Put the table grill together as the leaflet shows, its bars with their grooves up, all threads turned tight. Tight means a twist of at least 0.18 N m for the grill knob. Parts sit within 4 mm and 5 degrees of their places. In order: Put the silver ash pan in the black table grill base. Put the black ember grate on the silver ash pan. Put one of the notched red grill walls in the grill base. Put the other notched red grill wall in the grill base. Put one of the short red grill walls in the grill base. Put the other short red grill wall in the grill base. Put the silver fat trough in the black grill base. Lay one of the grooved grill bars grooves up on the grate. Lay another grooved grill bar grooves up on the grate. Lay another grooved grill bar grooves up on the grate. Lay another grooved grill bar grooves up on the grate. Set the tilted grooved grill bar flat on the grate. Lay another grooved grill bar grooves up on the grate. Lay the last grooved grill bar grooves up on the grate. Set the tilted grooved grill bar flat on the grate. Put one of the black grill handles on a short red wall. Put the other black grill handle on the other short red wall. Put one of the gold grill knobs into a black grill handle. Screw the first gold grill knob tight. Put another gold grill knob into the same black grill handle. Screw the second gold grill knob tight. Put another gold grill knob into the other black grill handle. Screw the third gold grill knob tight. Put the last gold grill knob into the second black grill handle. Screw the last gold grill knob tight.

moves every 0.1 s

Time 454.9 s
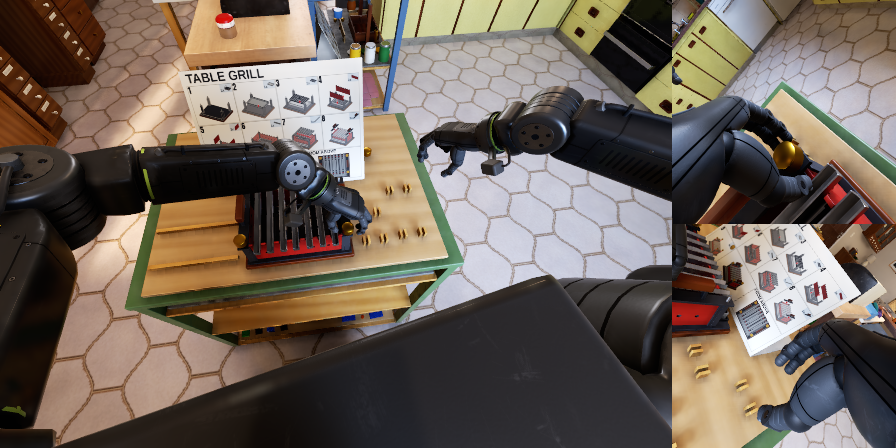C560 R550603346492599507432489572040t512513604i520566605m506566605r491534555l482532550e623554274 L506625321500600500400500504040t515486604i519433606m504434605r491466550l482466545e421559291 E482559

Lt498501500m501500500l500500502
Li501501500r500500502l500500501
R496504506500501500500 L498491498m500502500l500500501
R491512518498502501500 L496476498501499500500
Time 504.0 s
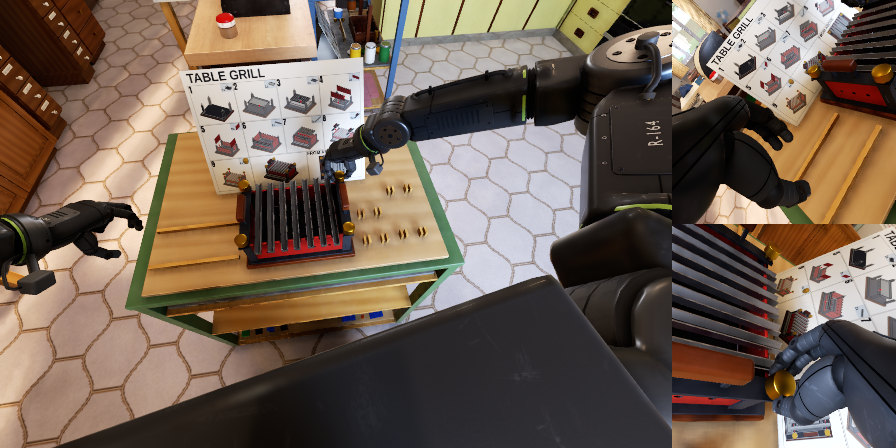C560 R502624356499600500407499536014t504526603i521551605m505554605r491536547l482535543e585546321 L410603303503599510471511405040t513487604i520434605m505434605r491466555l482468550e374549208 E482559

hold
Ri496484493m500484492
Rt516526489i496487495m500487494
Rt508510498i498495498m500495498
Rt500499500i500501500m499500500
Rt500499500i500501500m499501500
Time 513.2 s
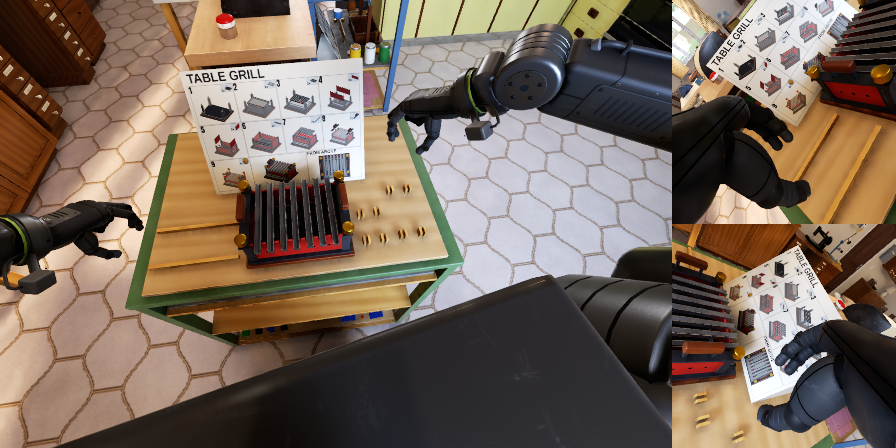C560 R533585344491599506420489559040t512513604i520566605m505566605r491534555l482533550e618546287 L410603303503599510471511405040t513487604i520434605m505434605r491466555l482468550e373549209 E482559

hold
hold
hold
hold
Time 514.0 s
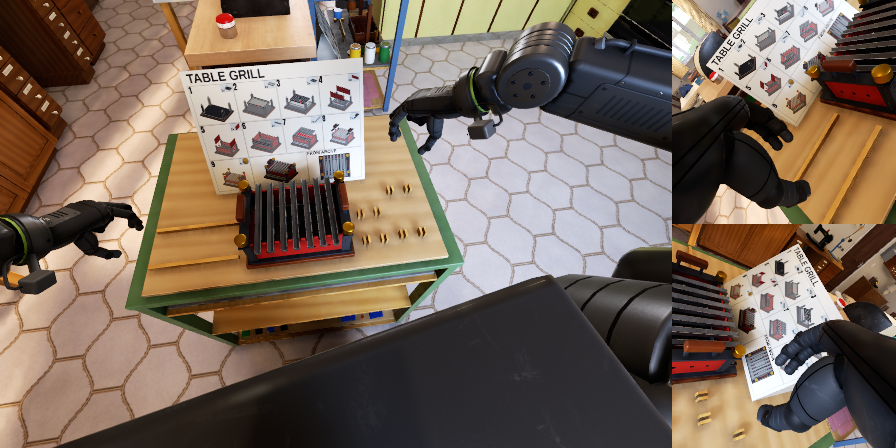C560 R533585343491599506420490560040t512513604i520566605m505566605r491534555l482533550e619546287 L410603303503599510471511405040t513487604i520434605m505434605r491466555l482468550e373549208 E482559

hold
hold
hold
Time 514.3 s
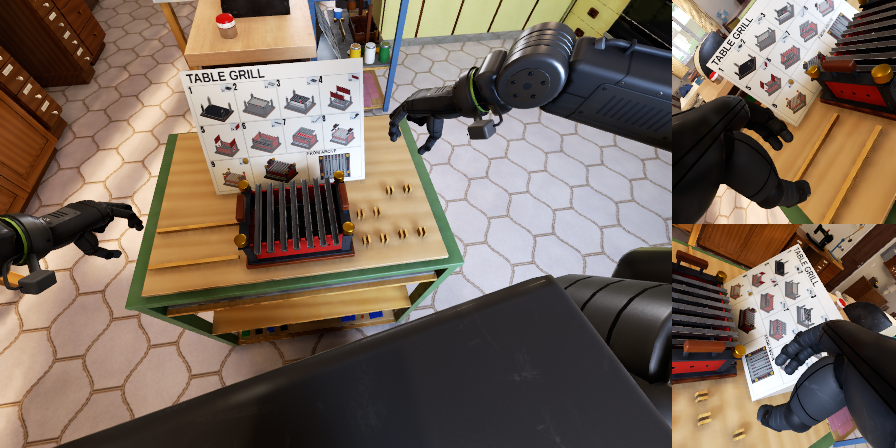C560 R533585343491599506420490560040t512513604i520566605m505566605r491534555l482533550e619546287 L410603303503599510471511405040t513487604i520434605m505434605r491466555l482468550e373549208 E482559

R500499499
done
